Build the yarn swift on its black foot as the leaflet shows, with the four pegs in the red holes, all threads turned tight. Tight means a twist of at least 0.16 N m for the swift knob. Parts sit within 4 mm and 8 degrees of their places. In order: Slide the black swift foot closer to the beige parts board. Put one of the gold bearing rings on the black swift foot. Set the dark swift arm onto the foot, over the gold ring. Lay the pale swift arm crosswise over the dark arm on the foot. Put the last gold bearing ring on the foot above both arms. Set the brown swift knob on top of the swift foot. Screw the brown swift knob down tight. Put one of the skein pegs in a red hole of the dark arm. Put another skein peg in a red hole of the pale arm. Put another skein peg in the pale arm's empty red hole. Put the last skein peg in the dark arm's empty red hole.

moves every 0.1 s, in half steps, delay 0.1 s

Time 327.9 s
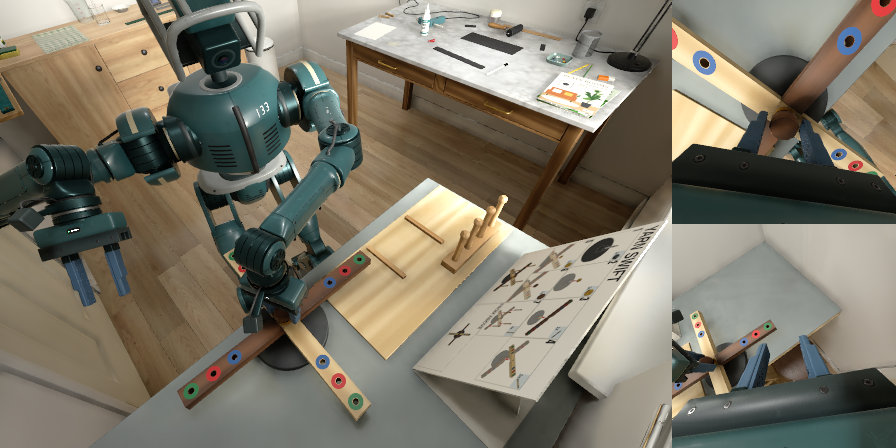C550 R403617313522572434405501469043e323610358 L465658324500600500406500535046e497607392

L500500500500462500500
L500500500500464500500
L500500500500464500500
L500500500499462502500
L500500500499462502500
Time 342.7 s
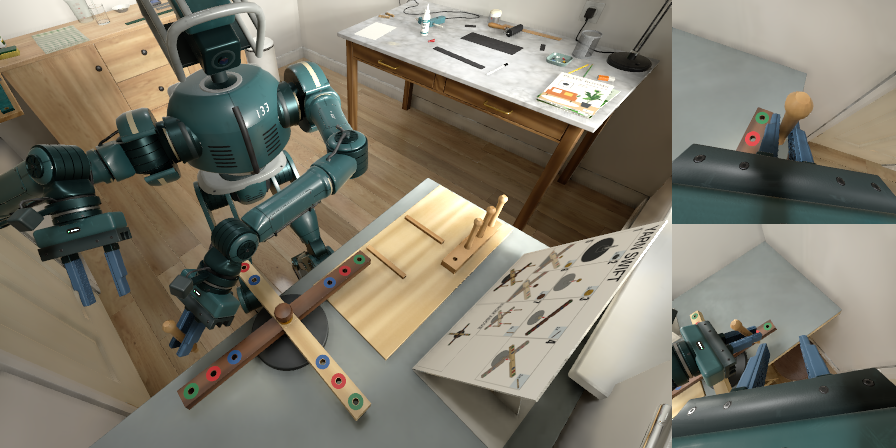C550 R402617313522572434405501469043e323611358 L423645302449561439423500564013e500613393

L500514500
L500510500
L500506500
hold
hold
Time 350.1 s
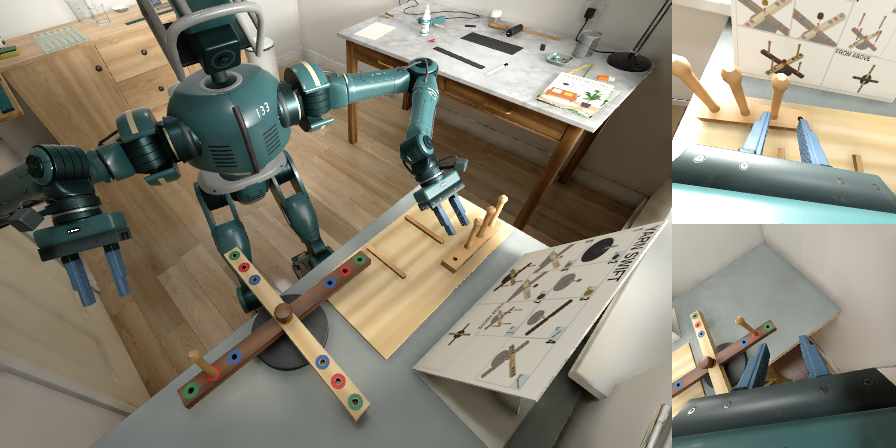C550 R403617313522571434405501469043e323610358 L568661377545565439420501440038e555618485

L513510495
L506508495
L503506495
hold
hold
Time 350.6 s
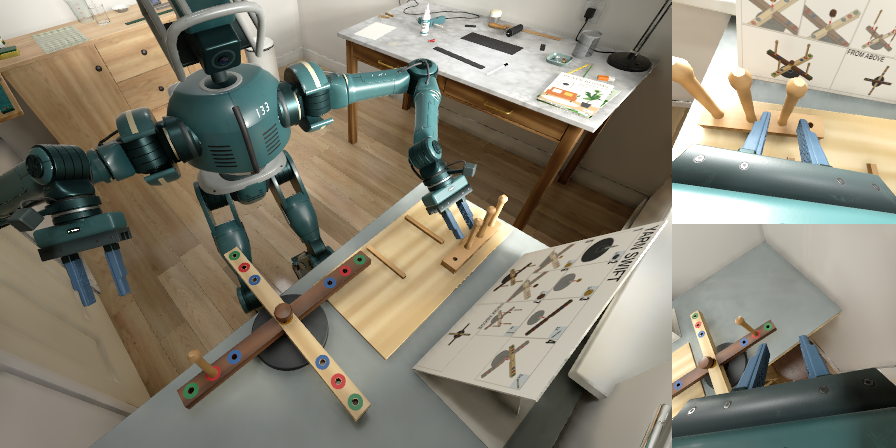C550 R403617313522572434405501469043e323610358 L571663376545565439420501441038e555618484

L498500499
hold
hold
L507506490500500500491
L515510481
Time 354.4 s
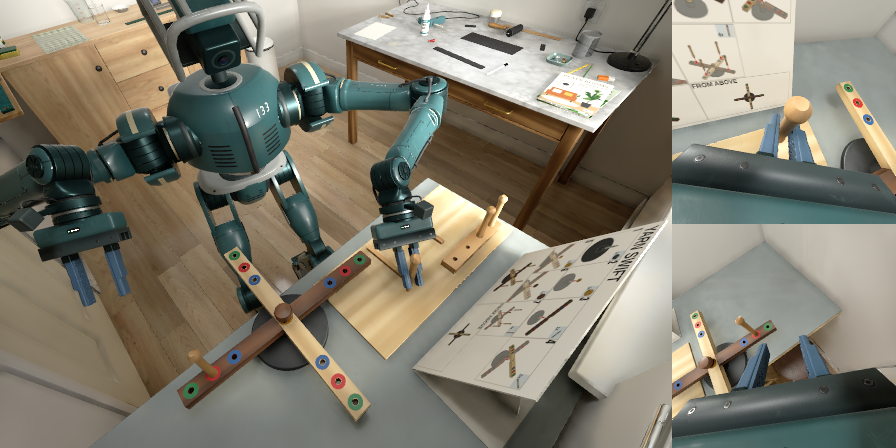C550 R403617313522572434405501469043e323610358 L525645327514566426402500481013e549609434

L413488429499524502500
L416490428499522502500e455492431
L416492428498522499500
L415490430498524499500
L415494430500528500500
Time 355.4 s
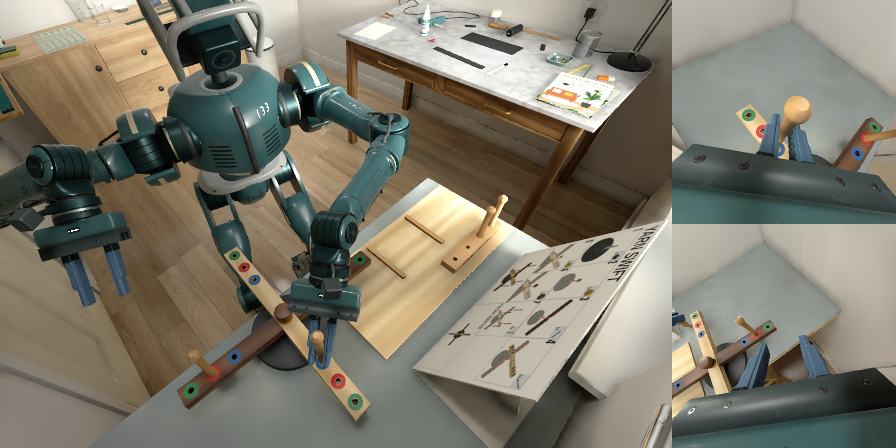C550 R402617313522572434405501469043e323610358 L482642293484566426402500521013e521611402

L496520495
L500514500
L502508501
L503506499
L500504500
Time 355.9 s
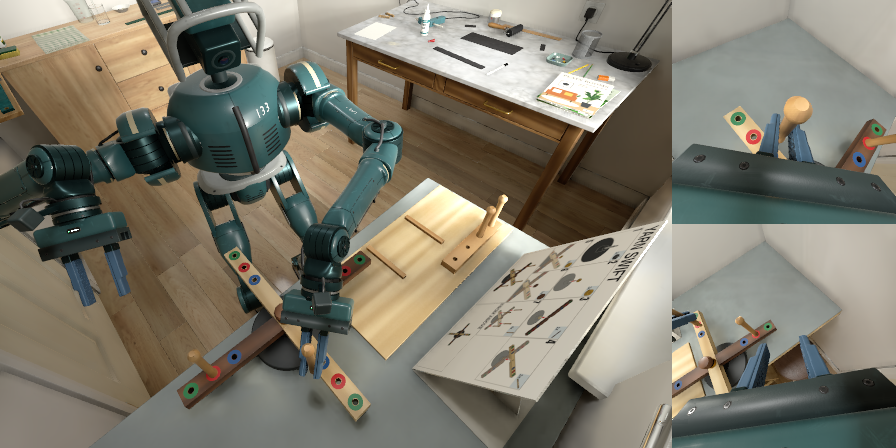C550 R403617313522572434405501469043e323610358 L481646292484565426402500521013e520613401

hold
hold
hold
hold
L512502496500500500509
L526504494
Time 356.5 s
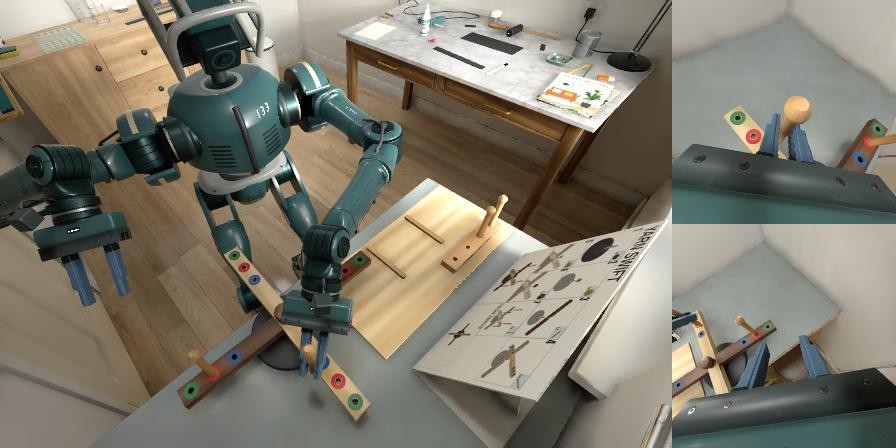C550 R402617313522572434405501469043e323610358 L482647291484566426402500521013e520613401

L536506493
L540508491
L534508492
L526508494
L512510496
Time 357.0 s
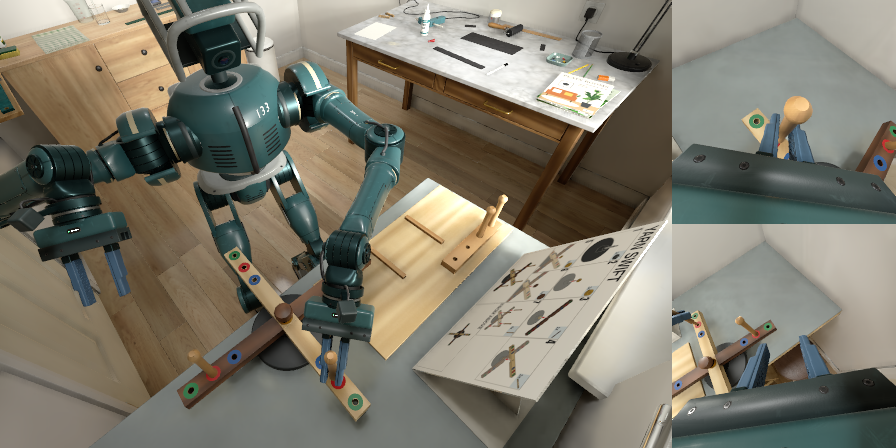C550 R403617313522572434405501469043e323610358 L491649289484566426402500521014e521615402

L504512498
L501510498
L503506499
L501504503
L498502503
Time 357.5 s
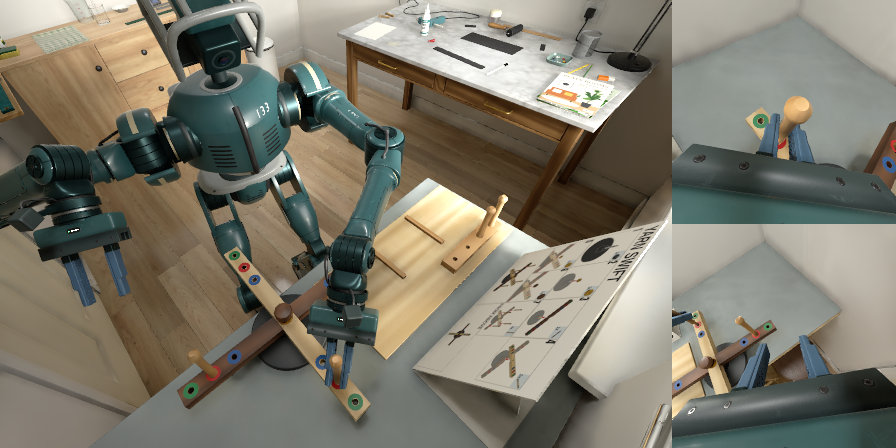C550 R402617313522572434405501469043e323610358 L491651289484565426402500521014e522617402

L497502501
L497502498
L499504497
L504502498
L503502502
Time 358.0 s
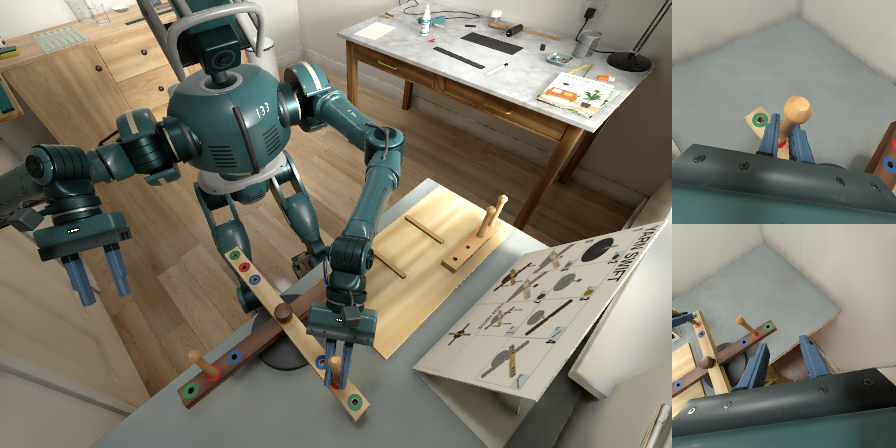C550 R402617313522572434405501469043e323610358 L491652289484566426402499521014e521617402

L499502504
L497504501
hold
L499506497
L500510500
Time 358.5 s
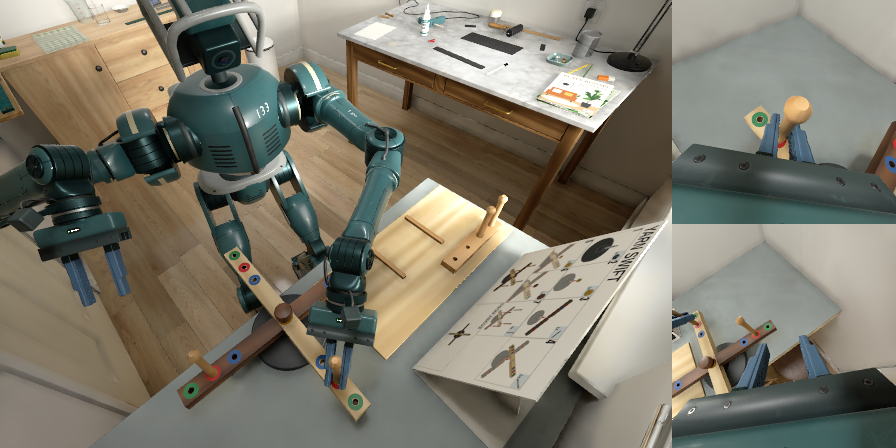C550 R402617313522572434405501469043e323610358 L491652289484566426402500521014e521617402

L500514500
L502514501
L502510501
L500504500
hold
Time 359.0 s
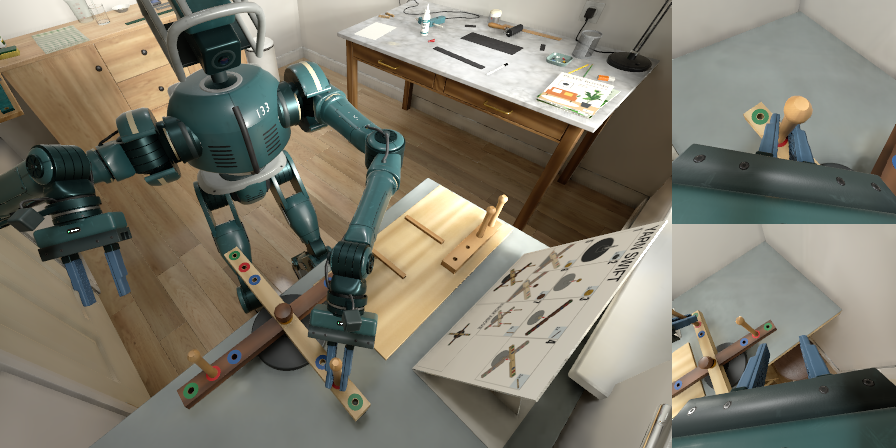C550 R403617313522572434405501469043e323610358 L491655289484565426402499521014e522619402

hold
L500500500500500500524
hold
hold
hold
hold
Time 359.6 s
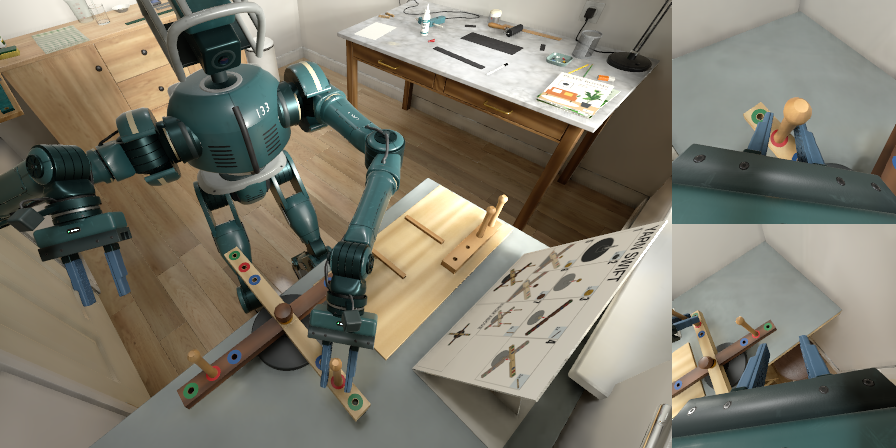C550 R402617313522572434405501469043e323610358 L491655289484565426402499521038e521619402

hold
L502496508
L506490523
L512480547
L518470573
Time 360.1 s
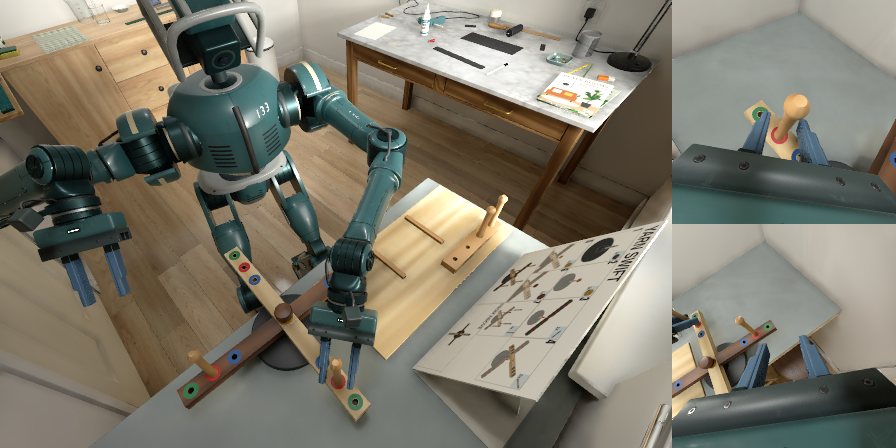C550 R402617313522572434405501469043e323611358 L492654292484565426402500521038e527617406

L533470587500498500500e574472569
L548480590500492500500e571476577
L560492586500482500500e561482578
L571500584502472501500
L578502582502466501500
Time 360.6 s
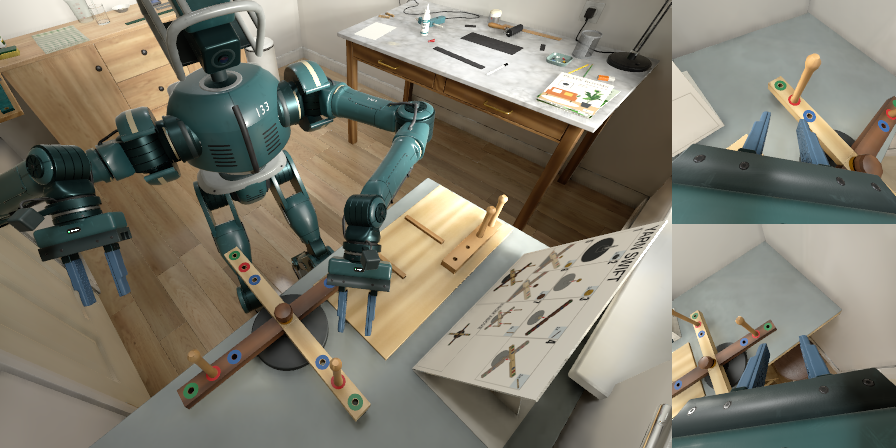C550 R402618313522572434405501469043e323611358 L504649315491565425401500511038e544612426

L582506582503466499500
L584508583503466499500
L583510581502468501500
L583510581502468501500e527502578
L583512581502468501500e520498577
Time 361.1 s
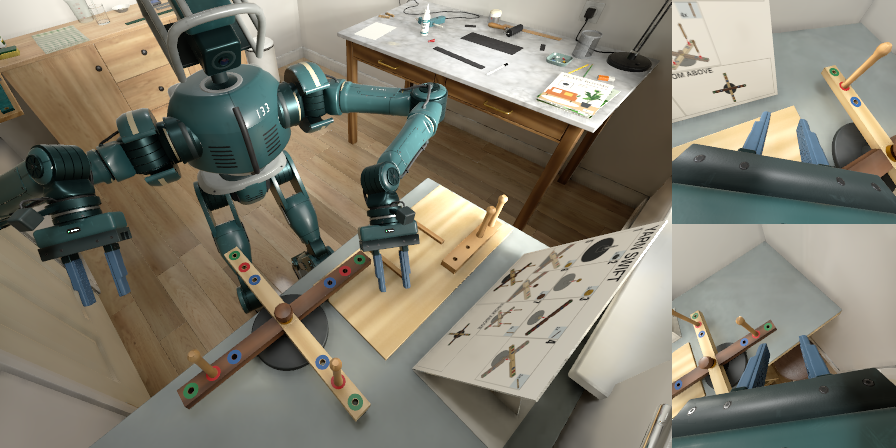C550 R402617313522572434405501469043e323611358 L525650337514566426402499481038e554613446

L582512582503468499500
L581514584503468499500
L581514584500468500500
L581514584500468500500
L580514581503468499500
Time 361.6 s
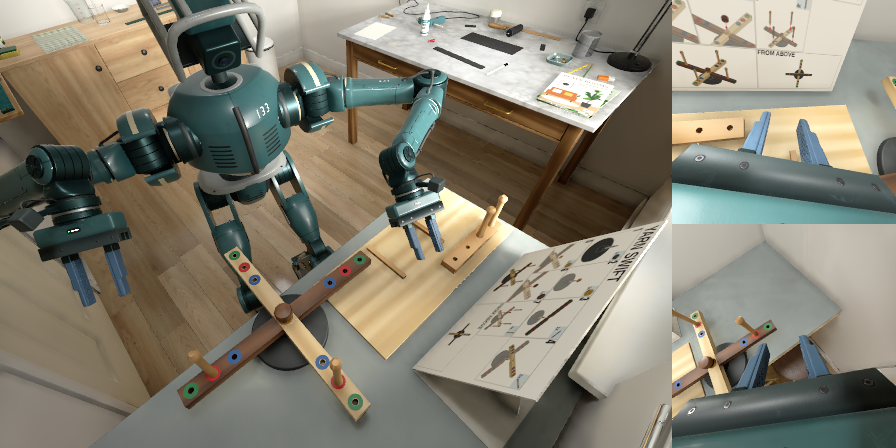C550 R403617313522572434405501469043e323611358 L547654359534566434412499453038e557616467

L579516583503468499500e496502567
L577516579502466501500
L571516570500464500500
L564520558502468501500
L563522550503480499500
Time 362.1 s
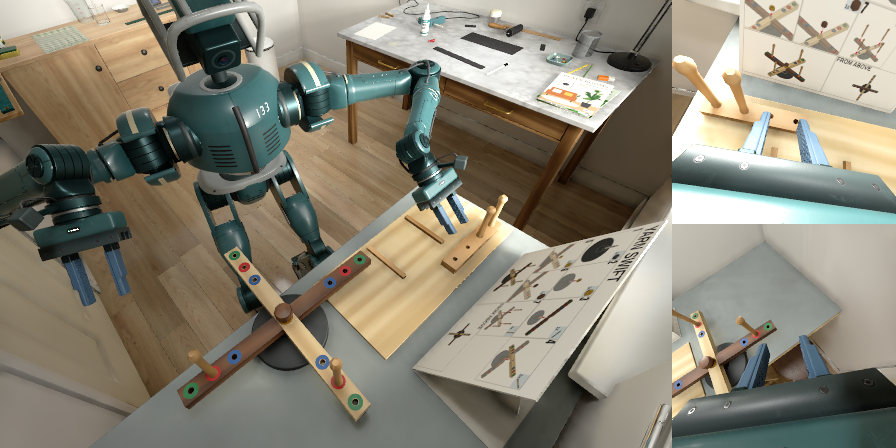C550 R402617313522571434405501469043e323610358 L568658379553567448430500428038e555617482

L555520537501490498500
L541520518
L527516504
L514512497
L508508496
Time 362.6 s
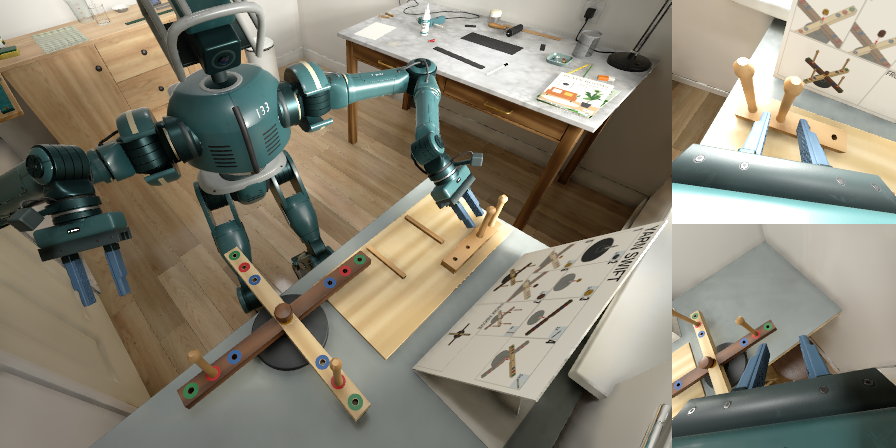C550 R402617313522572434405501469043e323610358 L579663385557567452435500424038e554619486

L503506495
L502502497
hold
hold
L500500500
hold
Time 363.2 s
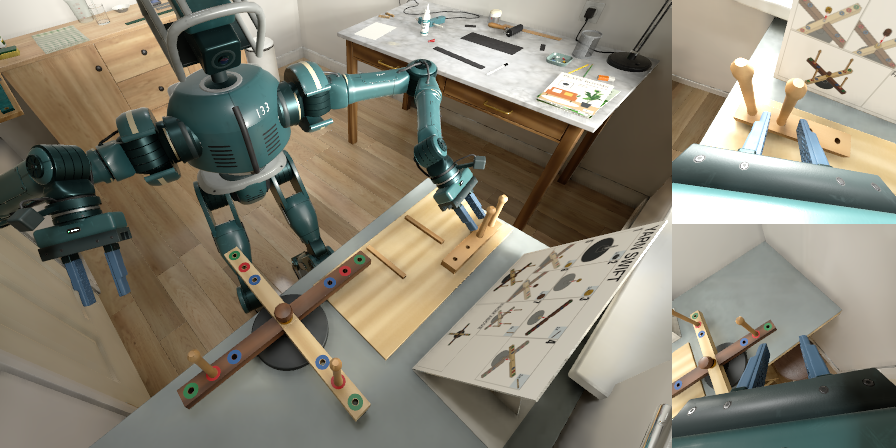C550 R402617313522572434405501469043e323610358 L580664384556567452435500424038e555619485

L505504496500500500491
L514508490
L520512485
L521512483
L517510485
L512508489
